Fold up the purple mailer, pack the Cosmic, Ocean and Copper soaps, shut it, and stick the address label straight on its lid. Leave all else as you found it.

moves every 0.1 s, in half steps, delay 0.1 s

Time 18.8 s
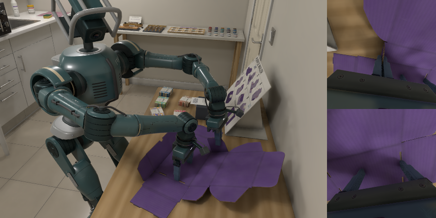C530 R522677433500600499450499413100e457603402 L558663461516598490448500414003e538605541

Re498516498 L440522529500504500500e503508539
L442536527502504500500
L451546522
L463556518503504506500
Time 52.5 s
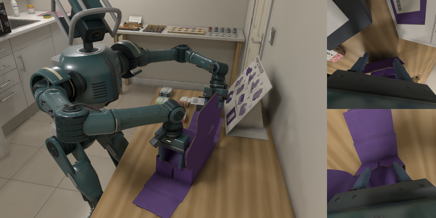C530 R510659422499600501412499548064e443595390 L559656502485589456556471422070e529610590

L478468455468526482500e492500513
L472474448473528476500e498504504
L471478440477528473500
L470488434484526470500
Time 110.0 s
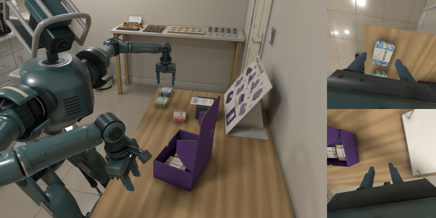C530 R481643385522597512473517405040e405595340 L507662602500600499595500470081e432606601

hold
hold
L503520494500504500500
L505538491500508500500
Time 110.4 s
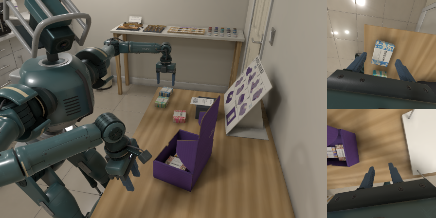C530 R481643385522597512473517405040e405595340 L507663602500600500595500469081e432606601

L503548492500508500500
L501548496
L500546498
L502538498
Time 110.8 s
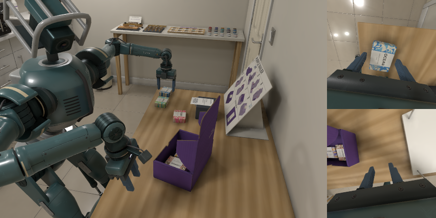C530 R481643385522597512473517405040e405595340 L507673601500600500594500465081e433606601

L500522498
L500508500
hold
L500500500500500500475
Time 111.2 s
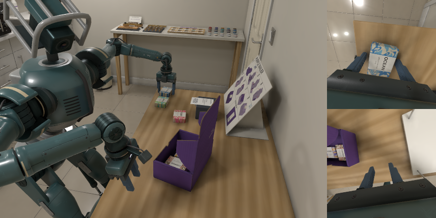C530 R481643385522597512473517405040e405595340 L508676601500600500594500465081e434606601

hold
hold
hold
hold
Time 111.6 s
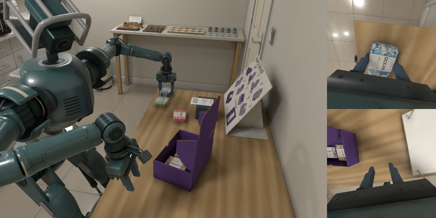C530 R481643385522597512473517405040e405595340 L508676601500600500594500465063e434606601

hold
L500498500500500500492
L500482500
L500464500
L500444500e488504500
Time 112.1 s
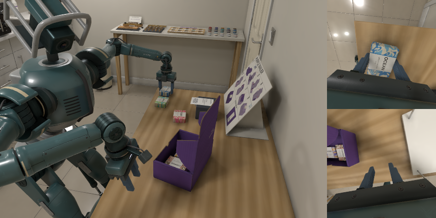C530 R481643385522597511473517405040e405595340 L508673601500600500594500465062e433606601

L500434500e492506501
L500442500
L500460500
L500480500
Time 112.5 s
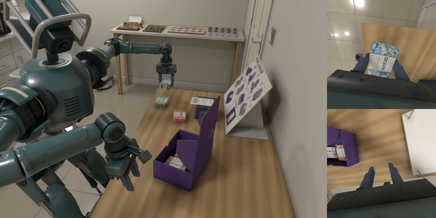C530 R481643385522597512473517405040e405595340 L508662601500600500594500466062e432606601

L500492500
hold
hold
L501498474500502500500
L503494444500504500500
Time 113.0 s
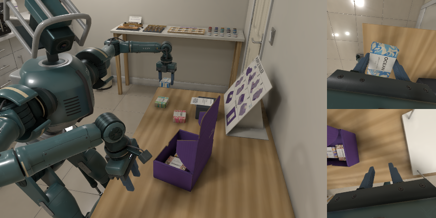C530 R481643385522597511473517405040e405595340 L508661600500600500594500466062e432606601

L508490408500508500500
L508488386500510500500
L508486370500510500500e539502493
L509484368500510500500e552502490
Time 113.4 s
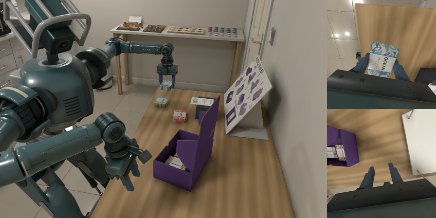C530 R481643385522597511473517405040e405595340 L509659580500600500592500460062e437606600

L509486366500510500500e564498488
L509486364498510502500e577496484
L509486366498510502500
L511486366498510500500
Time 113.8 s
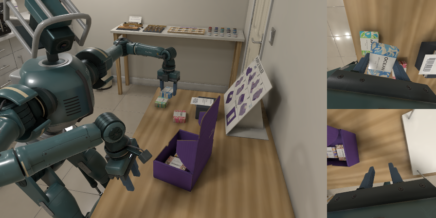C530 R481643385522597511473517405040e405595340 L510656552500600500589500454062e453605596

L509486366500510500500
L509486366500510500500e600490446
L509486366500510500500e601486436
L511484366498510500500e598480424
